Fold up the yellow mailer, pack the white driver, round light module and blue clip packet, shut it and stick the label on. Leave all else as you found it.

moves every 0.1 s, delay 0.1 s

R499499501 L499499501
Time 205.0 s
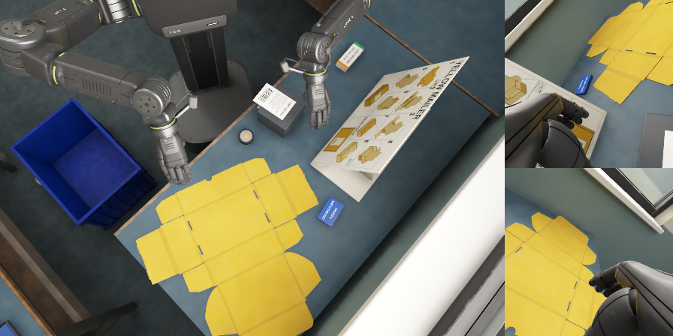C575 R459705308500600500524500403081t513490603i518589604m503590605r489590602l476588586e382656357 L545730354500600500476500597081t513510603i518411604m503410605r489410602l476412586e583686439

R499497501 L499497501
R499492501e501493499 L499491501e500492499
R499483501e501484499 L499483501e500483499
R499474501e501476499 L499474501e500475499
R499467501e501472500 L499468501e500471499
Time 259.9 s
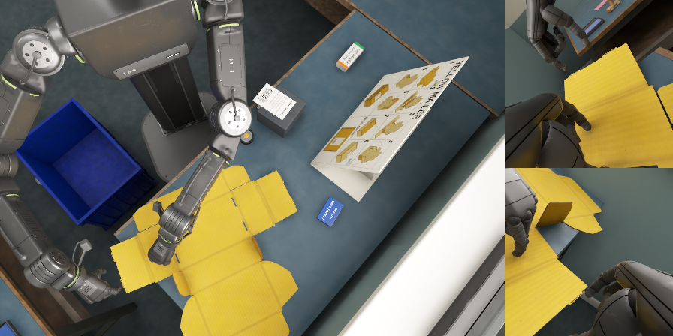C575 R403747235500599513567510426032t513508605i515570606m505536562r492534556l482533550e343696305 L437758256499600499562501578033t513492604i513428605m505463563r492466555l482467550e488701337

Ri497500500
Li500499499
Li499500499
Li499501500
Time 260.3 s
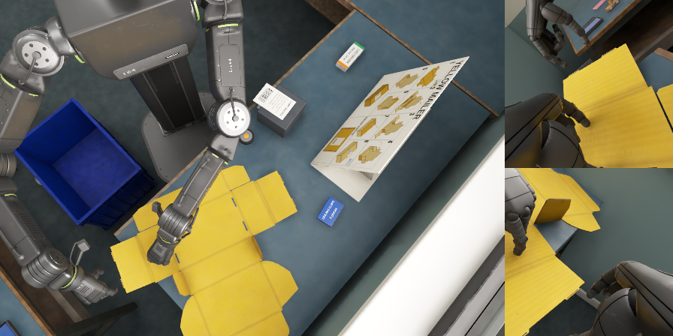C575 R402747234499599512567510426033t513508605i513571606m505536562r492534556l482533550e343696305 L436758256500600500563500578036t512492605i514424605m505463563r492466555l482467550e487700336

Li499504500
R501500500 L502505502499500500500i500505501
R502500500
Lt500497500i500505501
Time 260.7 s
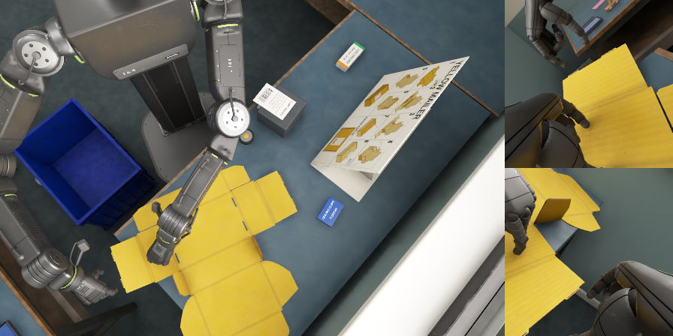C575 R402747234499599512567510426033t513508605i512570606m505536562r492534556l482533550e343696305 L436758256500600500563499578035t512492605i512426605m505463563r492466555l482467550e487700336

Li500506500
hold
Lt501497500i501507500
Li501506500
R500498505 L505502502i501506500
R497492522500498500500 L515489505500503500500i501507500e521492499
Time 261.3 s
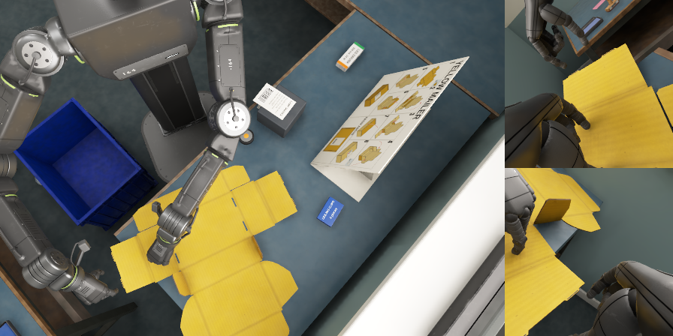C575 R402747234499599512567510426033t513508605i512570606m505536562r492534556l482533550e343696305 L436758255500600500563500578035t512493605i512428605m505463563r492466555l482467550e488700336

R496486541500496500500e469482517 L528478508500505500500e539483498
R498483554499490500500 L544476513500507500500t500499500i500502500e553482503
R504485558499484499500 L556483517500508500500t500501500i500497500
R513490556499479498500 L564491519500508500500t500502500i499496500
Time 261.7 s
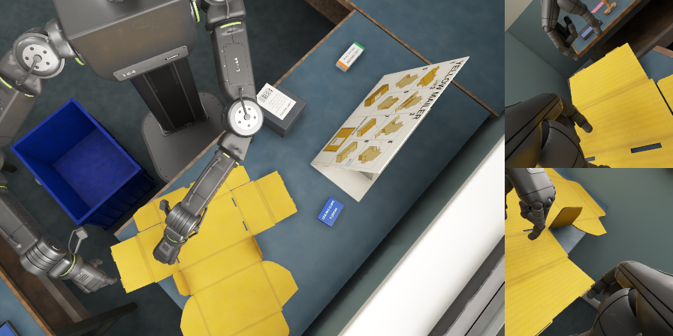C575 R401744244498599511570509429033t513508605i512570606m505536562r492534556l482533550e335691310 L444753257501600500566500575029t513490605i513434605m505463563r492466555l482467550e498697336

R522495552500477498500 L565497518501508501500
R529500548499476498500 L561506516501508501500
R533502546499476498500 L552515514501507501500i500499500
R535503545499476498500 L534519510500505500500
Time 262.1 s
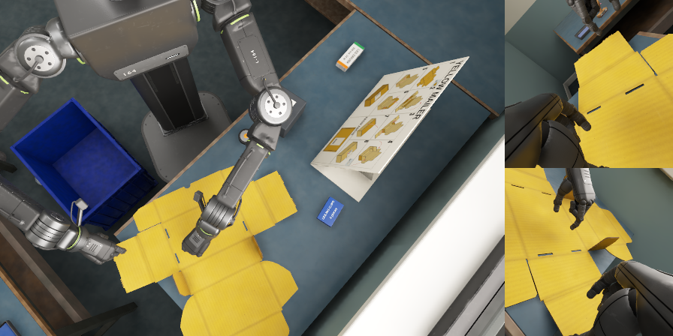C575 R407742261497600509585507448033t513508605i512570606m505536562r492534556l482533550e330688314 L464752262500600500573500569032t513491605i512430605m505463563r492466555l482467550e515697343

R535503545499477498500 L517518506
R535503544499477498500 L505514503
R535503544499477498500 L501510502
R536503545499477499500 L500506501
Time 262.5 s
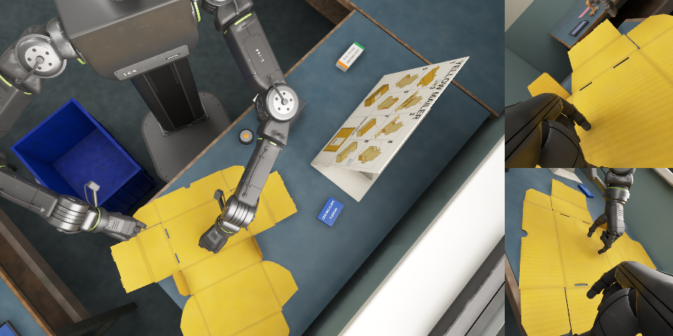C575 R419743276497600506596504473033t513508605i512570606m505536562r492534556l482533550e332692313 L473758264500600500576500565033t513492605i513430605m505463563r492466555l482467550e518700346

R537503544499477499500
R536503544499477498500
R536503543499477498500
R535503543498477498500 Lt500499500
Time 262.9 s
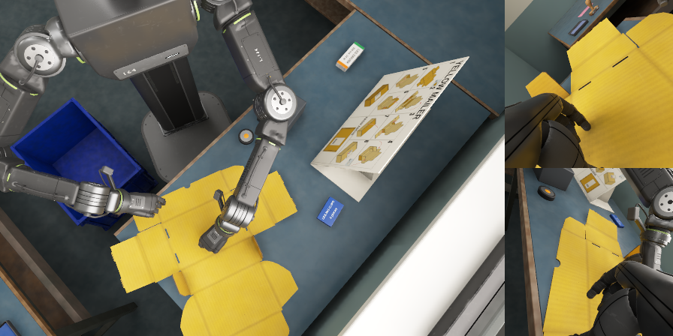C575 R431744290497600504600503499033t513508605i512570606m505536562r492534556l482533550e339698310 L473758264500600500576500565033t513493604i512430605m505463563r492466555l482467550e517700346

R536503543498477498500
R535503543498477498500 Li500499501
R533503541499479498500
R523502528499486499500 Lt500498500
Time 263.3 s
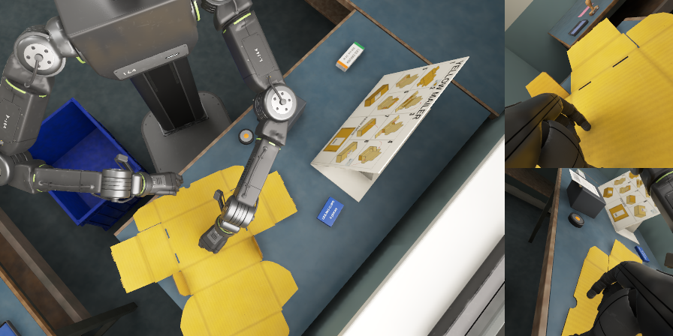C575 R443746305499600501597501526033t513508605i512570606m505536562r492534556l482533550e349705307 L473758264500600499576500565034t513493604i512430605m505463563r492466555l482467550e517700346

Li501498500
R503500504500498500500 L501506502501500499500
hold
hold
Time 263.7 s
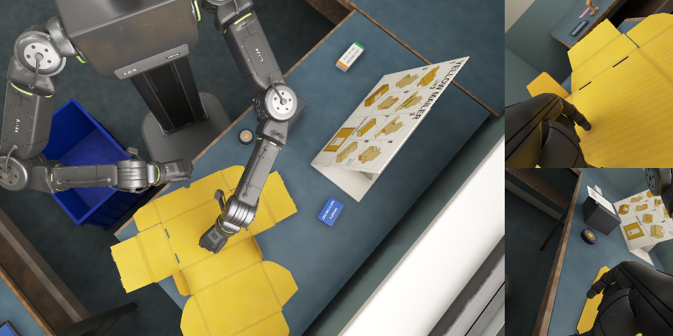C575 R449746311499600499593501538033t513508605i512570606m505536562r492534556l482533550e355709306 L473758264500600499576501565033t513492604i513430605m505463563r492466555l482467550e517700346

hold
hold
Li500499500
R499500500
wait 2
Lt499499501
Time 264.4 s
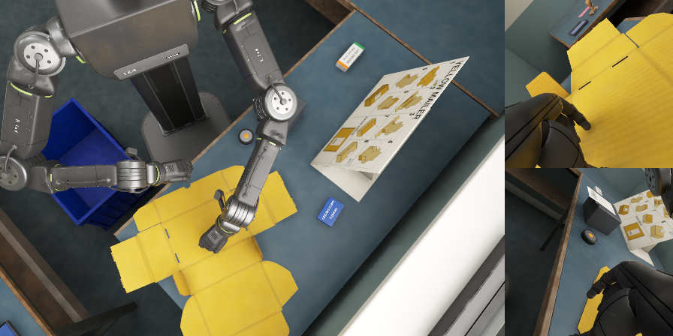C575 R449746311500600500593500538033t513508605i512570606m505536562r492534556l482533550e355708306 L473758264500600500576500565033t513492604i513429605m505463563r492466555l482467550e517700346

hold
hold
R501503500501499500500
R502519498504495499500
R503534496506490499500 Lt499499500
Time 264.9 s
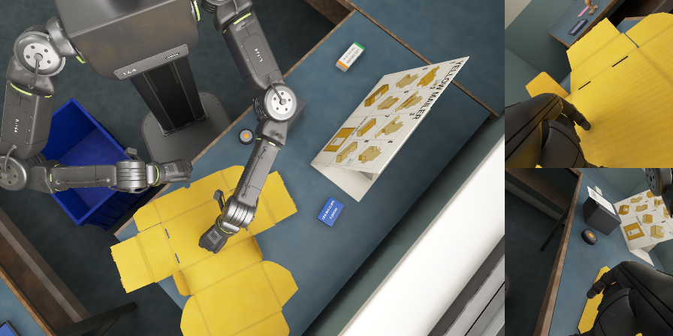C575 R449746311500600500592500538033t513508605i512570606m505536562r492534556l482533550e355709306 L473758264501600500576500565033t513492605i512429605m505463563r492466555l482467550e517700346

R503536495506490498500
R503527495504492497500
R503514495502491497500
R504506495501488498500 Lt499499499
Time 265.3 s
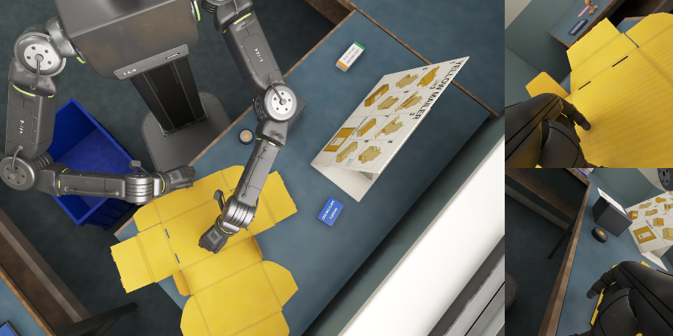C575 R450757310501600507588496547033t513508605i512570606m505536562r492534556l482533550e357712307 L473758264501600500576500565033t513492605i512429605m505463563r492466555l482467550e517700346

R504501494501486499500 L500505502i501499501
R504500495500486499500 L500505503
R502501497495490495500e503497497 L499505504
R500501499489495491500
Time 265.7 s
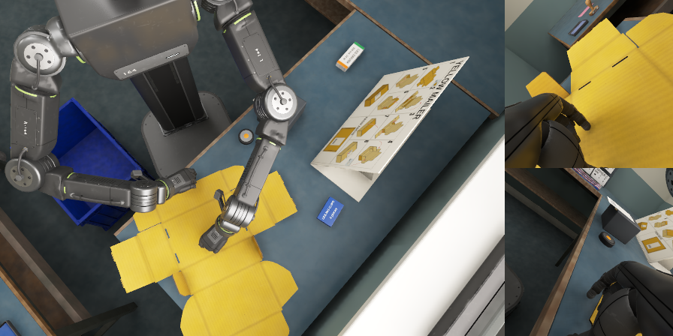C575 R451758308502600508580493559033t514509605i512570606m505536562r492534556l482533550e361712305 L473758264500600499576501566033t512491604i512429606m505463563r492466555l482467550e517700346

R498501501485498487500t497500499 L498505504t500501500
R498501501484498486500t495499499 L498505504
R499501501483498487500t494499499 L498505504i502501500
R500501501483498489500t492498500 L498505504t502501501
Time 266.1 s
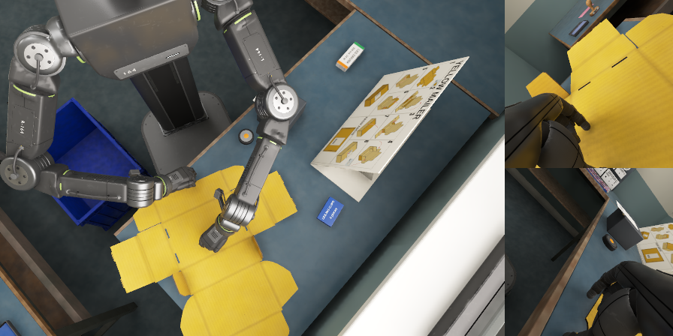C575 R451758308513599494576493564032t517509604i512570606m505536562r492534556l482533550e357711307 L473758265500600499575501566033t511491604i511428606m505463563r492466555l482467550e518700347

R500501501482499493500t491498500
R501500501483500498500t489498500 Lt503501501
R502499500485502503500t488497500 Lt504502500i502502500
R504498499487504506500t487496500 Lt505502500
